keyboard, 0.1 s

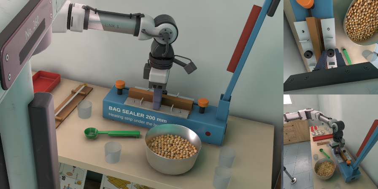R 86 615 969, 0 100 0, -17 0 -99, 28. Base. Camera 710, 3 52 85, 100 -7 0

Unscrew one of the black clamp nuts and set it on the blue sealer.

> e12
